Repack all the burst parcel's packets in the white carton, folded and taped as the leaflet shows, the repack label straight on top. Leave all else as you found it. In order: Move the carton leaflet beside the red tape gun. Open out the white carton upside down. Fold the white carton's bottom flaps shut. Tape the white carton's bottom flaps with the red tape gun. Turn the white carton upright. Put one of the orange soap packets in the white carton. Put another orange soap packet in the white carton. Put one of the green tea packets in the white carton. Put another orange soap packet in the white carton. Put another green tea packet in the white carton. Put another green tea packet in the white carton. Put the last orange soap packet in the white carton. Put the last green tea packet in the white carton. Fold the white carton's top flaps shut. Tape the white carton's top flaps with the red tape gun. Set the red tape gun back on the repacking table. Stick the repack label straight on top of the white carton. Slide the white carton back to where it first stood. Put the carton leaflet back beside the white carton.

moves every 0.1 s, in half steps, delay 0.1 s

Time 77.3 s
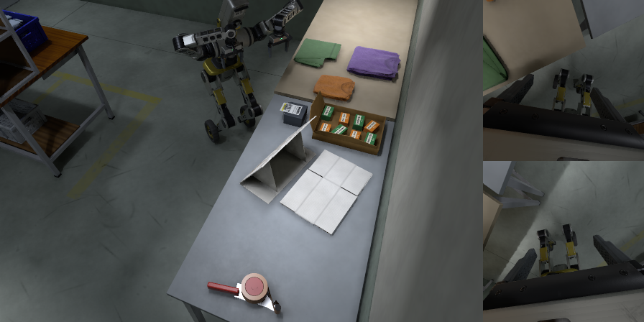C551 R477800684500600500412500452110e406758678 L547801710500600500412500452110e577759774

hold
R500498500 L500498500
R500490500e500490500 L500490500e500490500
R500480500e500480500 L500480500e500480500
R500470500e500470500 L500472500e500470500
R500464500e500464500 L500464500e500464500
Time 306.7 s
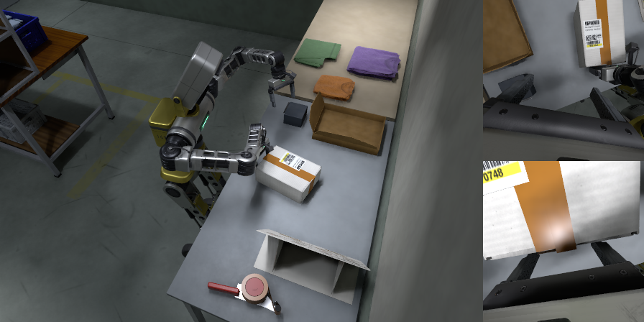C551 R517841523514599490442500418100e494765461 L543778570519594471417500444110e490754637

R557502458
R557498458
R556498461
R556500461
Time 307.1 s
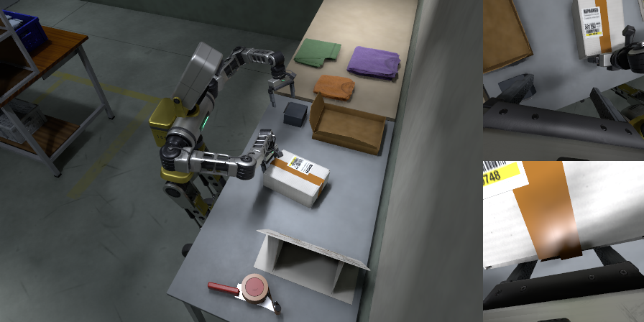C551 R527842516514599490442500418100e494765458 L543778570519594471417500444110e490754637

R556500461e498498492
R557500458e500496496
R556500459
R556500461
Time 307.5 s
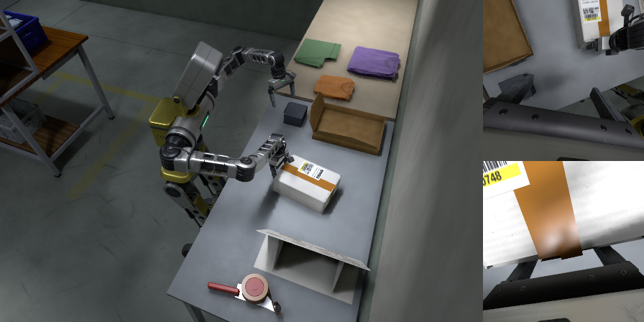C551 R541842506514599490443500418100e493766456 L543778570519594471417500444110e490754637

R556500461
R556500461
R556500461
R551500463
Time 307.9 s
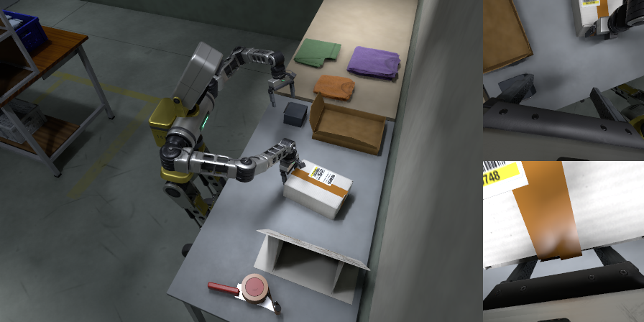C551 R553842498514599490442500418100e493768458 L543778570519594471417500444110e490754637

R531500478
hold
hold
R500500500
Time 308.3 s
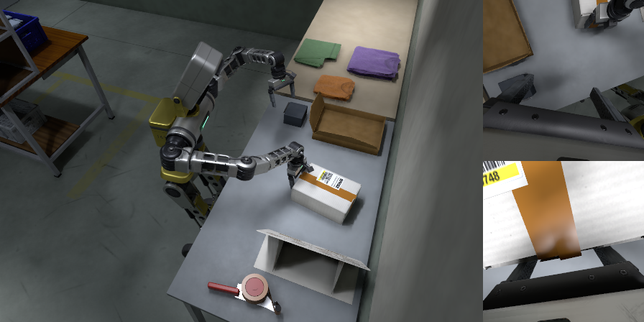C551 R558842494514599490442500418100e493768460 L543778570519594471417500444110e490754637

R498494501
R489462510e500470482
R478426518e505450475
R479404511e500440469
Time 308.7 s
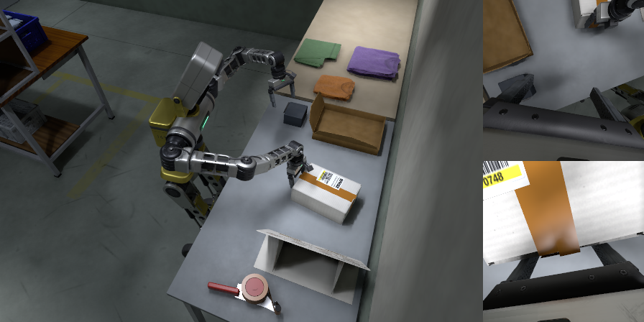C551 R557836495514598490442500418100e494763457 L543778570519594471417500444110e490754637

R485394501502500499500e500440469
R481388480501500497500e492436453
R475386463502500495500e480432434
R471384450503500492500e472432425
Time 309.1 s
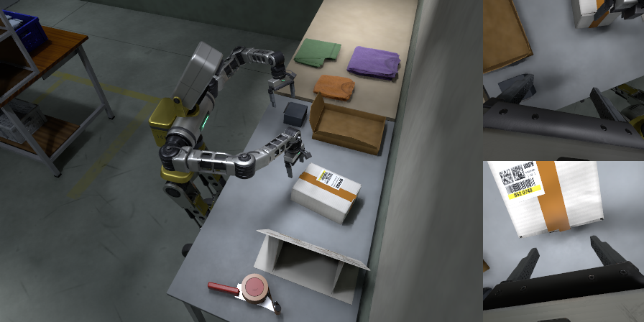C551 R553816494516598490443501418100e493753450 L543778570519594471417500444110e490754637

R466384445503500492500e462438423
R466382445504498489500e458440429
R467386443504498489497e454448434
R467392434504500489500e446456433
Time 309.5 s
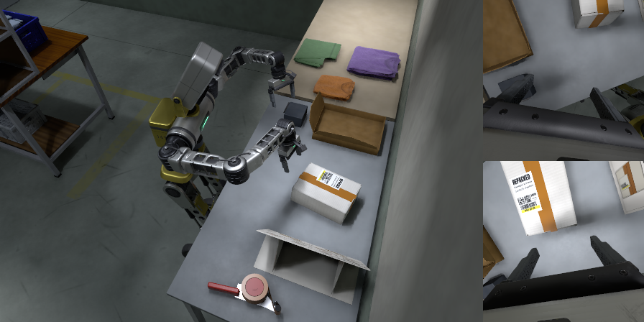C551 R546788482525597493444508418099e483736430 L543778570519594471417500444110e490754637

R465404421504500489500e438466428
R467428402504498485500e425486417
R468454386506498481500e410504409
R470476376505498479500e402520410
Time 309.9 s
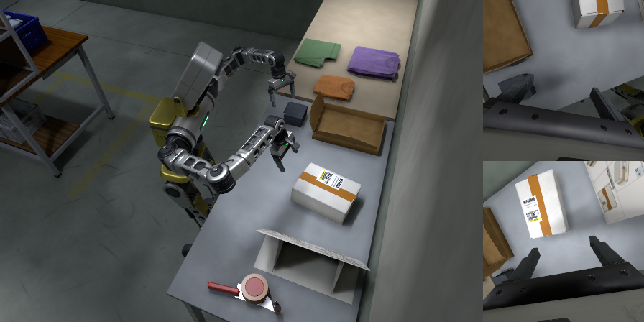C551 R539770466533594496445515418097e472732417 L543778570519594471417500444110e490754637

R475486374505498479497e397532419
R483494372505498479500e400538434
R491500370505498479500e405538449
R499504369505498479500
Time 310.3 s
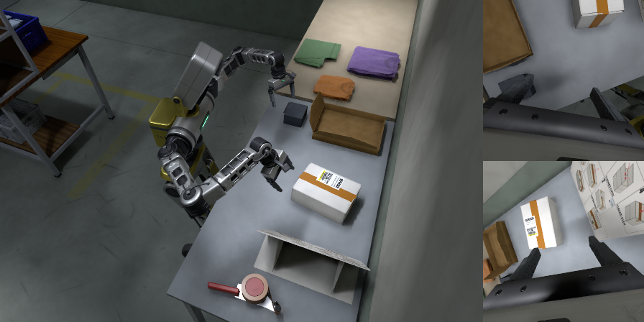C551 R534766439548588501450528418094e450738400 L543778570519594471417500444110e490754637

R506508368505498479500
R514514370505498479500
R519522372506498481497
R525530376505498482500
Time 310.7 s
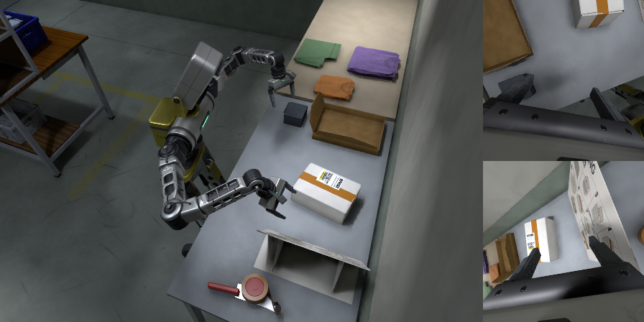C551 R535768411561579506457539418094e434746393 L543778570519594471417500444110e490754637

R532538379504498480500
R535544382504498480500
R535544391505500482500
R523526433e522508505
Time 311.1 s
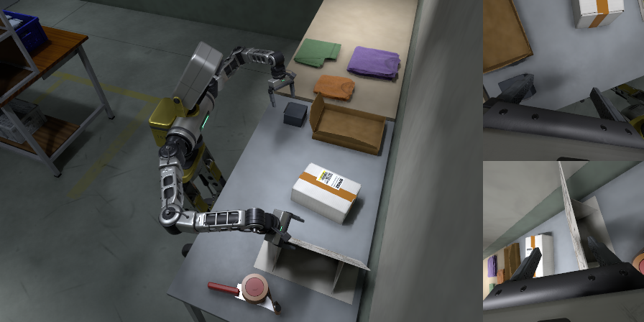C551 R541776384571570510465548419091e433752393 L543778570519594471417500444110e490754637

R509510478
hold
hold
hold
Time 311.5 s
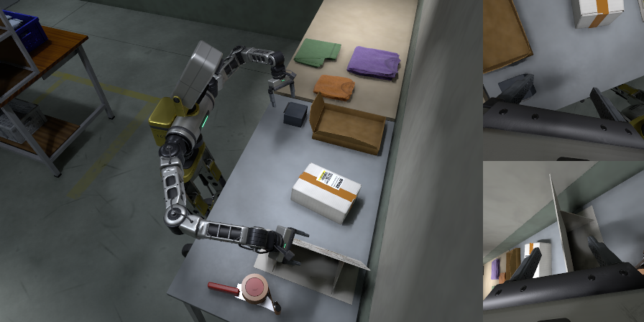C551 R544780376574566511467550420091e436753393 L543778570519594471417500444110e489753637

hold
R501498502
R501498502
hold
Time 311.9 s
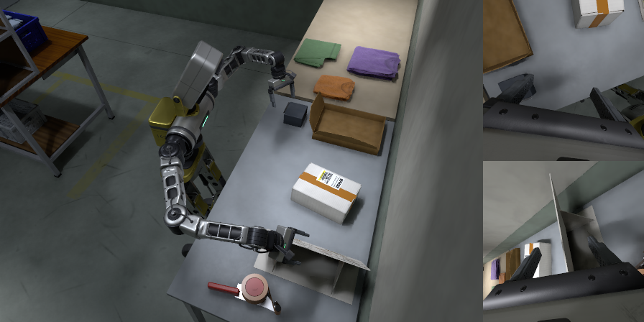C551 R544779376574567510466550420091e436753393 L543778570519594471417500444110e489753637

hold
R525518505500498500479
R547538510500498500460
R553546512
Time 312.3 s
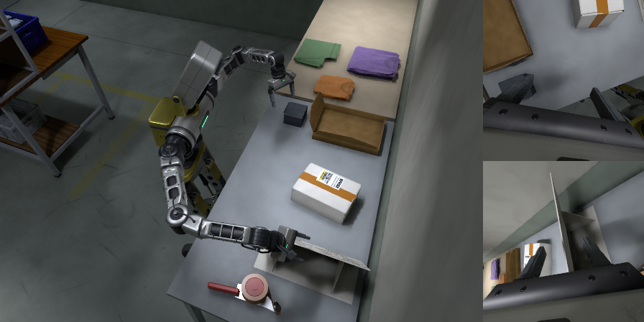C551 R548782377574567511467550420056e438753394 L543778570519594471417500444110e489753637

R544538507500500500479
R538532505
R534530505
R521520503
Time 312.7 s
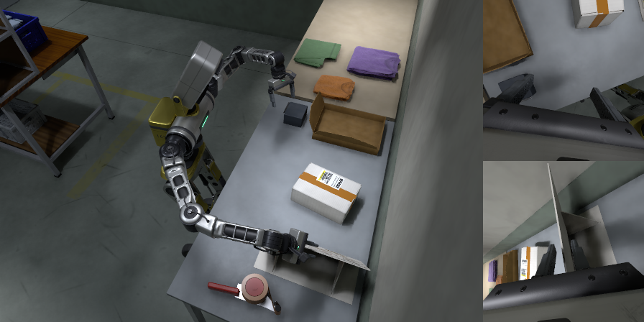C551 R557790378574567512467550420030e448757397 L543778570519594471417500444110e489753637

hold
hold
R500498500500500500470
hold
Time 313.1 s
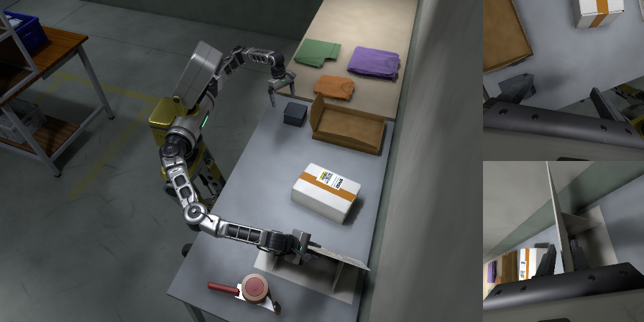C551 R559792378574567511467550420030e451758398 L543778570519594471417500444110e489753637

hold
hold
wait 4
R499502498
hold
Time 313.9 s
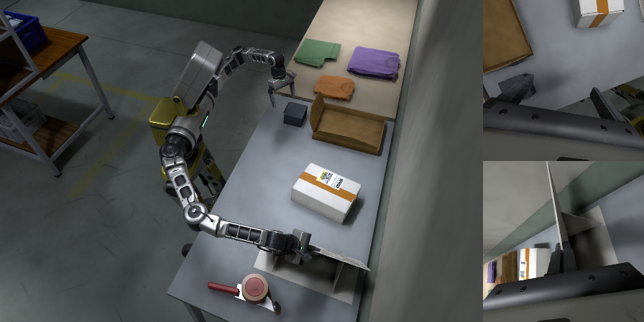C551 R559792378574567511467550420003e451758398 L543778570519594471417500444110e489753637

R499502498499500498500
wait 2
R499470498
R500438500
R501412511501498497500e503460501 Le500502500
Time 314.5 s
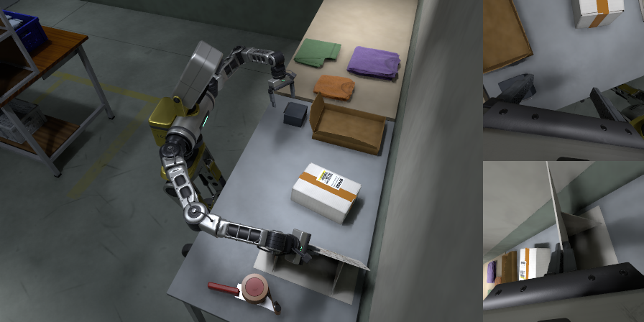C551 R559790378573567511467549420003e451757398 L543778570519594471417500444110e489753637

R499410525502494499500
R498408537502490499500
R500410545501488497500
R500410549501488497500
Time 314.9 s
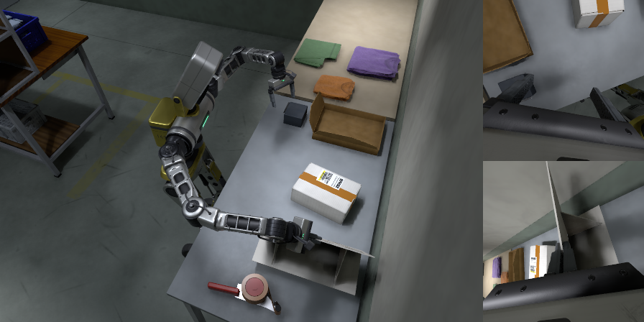C551 R558769384572567515471549418003e452747399 L543778570519594471417500444110e490754637

R499416547501488497500
R500446531
hold
R500500500
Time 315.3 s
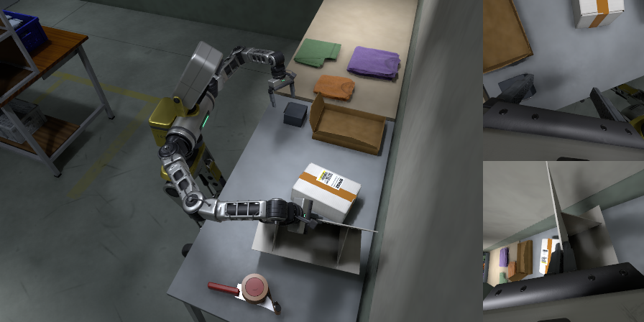C551 R558755392572567520477549416003e453743400 L543778570519594471417500444110e490754637

hold
R498498510503498501500
R497498548503488501500e493496499
R496498591502476499500
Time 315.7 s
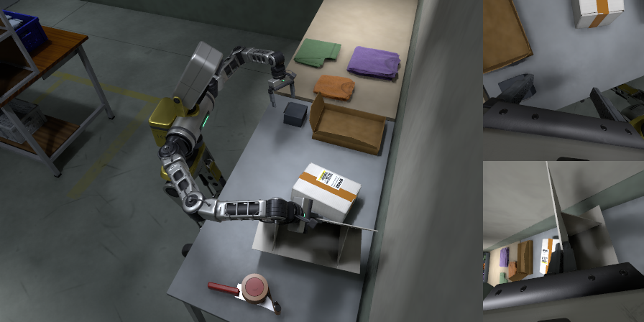C551 R558756392572567520477550416003e453743400 L543778570519594471417500444110e490754637

R495496612502470499500
R493498615500470500500
R493500613500472500500
R493498613502472499500e517498507
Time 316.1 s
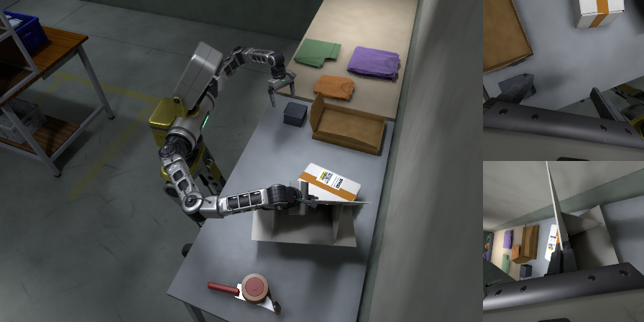C551 R557756417566566535497549413003e453744400 L543778570519594471417500444110e490754637

R493498613503470501500e521496512
R493498613501470502500e523494515
R493498611500472500500
R493498611502472499500
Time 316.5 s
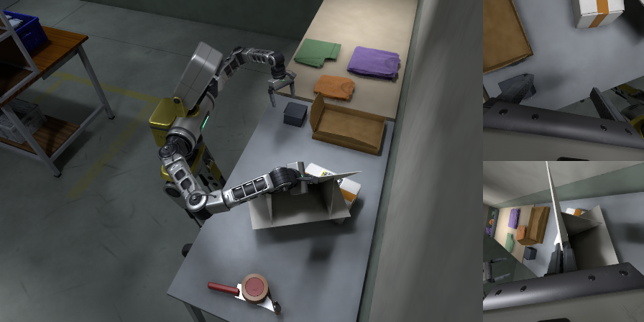C551 R556756441556567549515550415003e458743403 L543778570519594471417500444110e490754637

R491498612503472501500
R491500612501472502500
R491498612500472500500e540492531
R493498611502474499500e539492534
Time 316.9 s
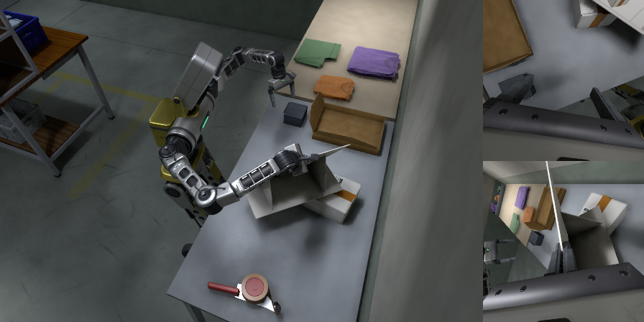C551 R554756466545567560533550420003e467743409 L543778570519594471417500444110e490754637

R490498610502474499500e545494540
R490500610500472500500e546496547
R490496610501472502500
R489498608501474502500
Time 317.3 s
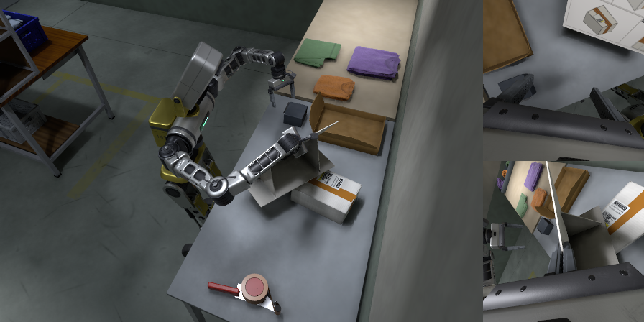C551 R552756487534566567547550427003e474742416 L543778570519594472417500444110e490754637

R489502608502474499500
R489510604502476499500
R489530590501480502500e533510553
R493554571501484502500e524518539
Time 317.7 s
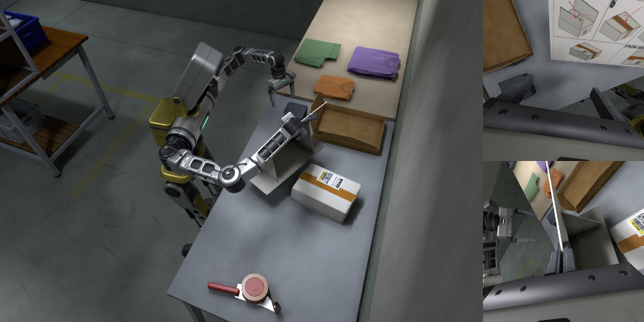C551 R550757510520566572560550438003e484743429 L543778570519594471417500444110e490754637

R495578538500490500500
R498594510
R498600496
R498596496
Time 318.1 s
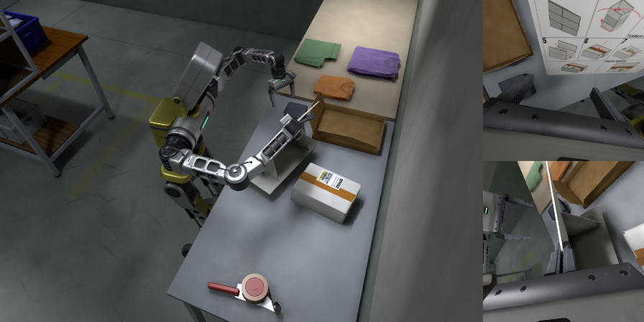C551 R549772520515566574565549442003e487750433 L543778570519594471417500444110e490754637

R498578501
R500556500e501522502
R499532498
R499516498501500502540
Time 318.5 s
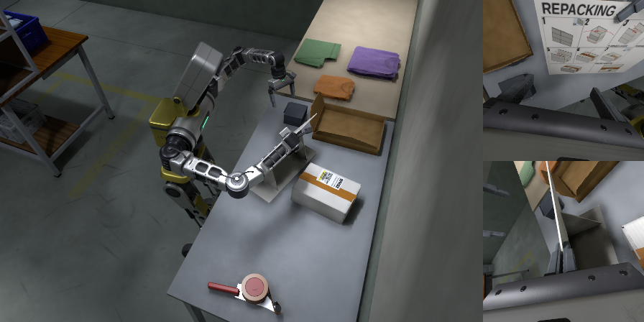C551 R549790520514566573565550443003e487759432 L543778570519594471417500444110e490754637

R498506501500500500540
R500502500500500500540
R499500498500500500514
R500500500
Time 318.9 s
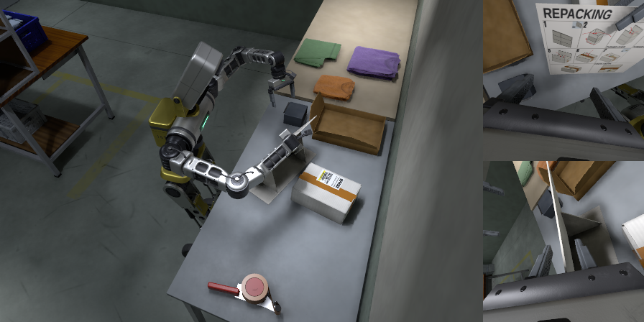C551 R549792520514567573565550442045e487760432 L543778570519594471417500444110e490754637

hold
hold
hold
R494472470
R487444437500500500508
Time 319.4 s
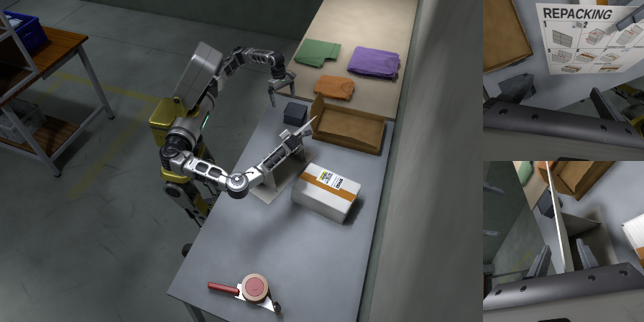C551 R549792520514566573565550442050e487760432 L543778570519594471417500444110e490754637

R475430423
R459434431500498500527
R436436438e446472433
R413438443500500500526e432466426
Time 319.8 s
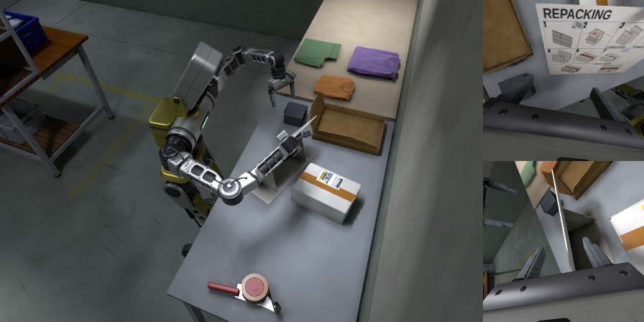C551 R542777504514566573565550443084e477753417 L543778570519594471417500444110e490754637

R401438444
R404444450
R440464469
R479490488
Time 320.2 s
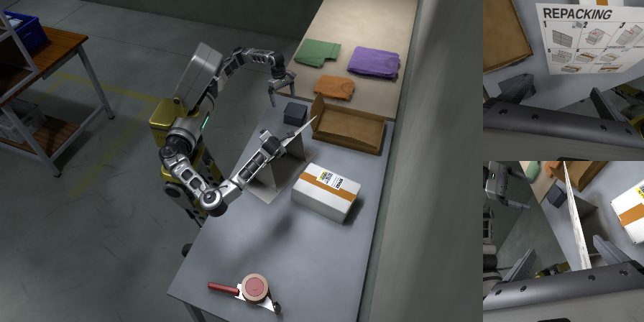C551 R524766493515566573565549442110e465749406 L543778570519594471417500444110e490755637

R498502501
hold
hold
hold
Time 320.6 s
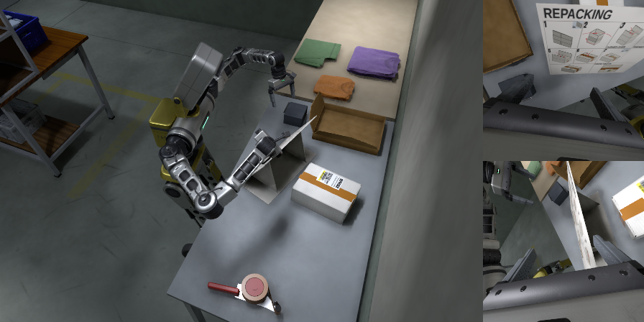C551 R521765492514566573565550442110e463749405 L543778570519594471417500444110e490755637

hold
hold
hold
hold
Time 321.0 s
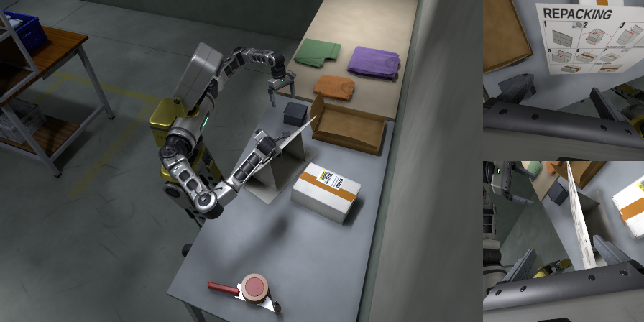C551 R521765492514566573565550442110e463749405 L543778570519594471417500444110e490755637

hold
hold
hold
hold
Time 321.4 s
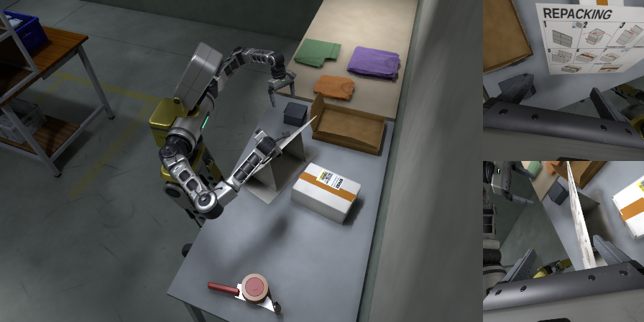C551 R521765492514566573565550442110e463749405 L543778570519594471417500444110e490755637

done
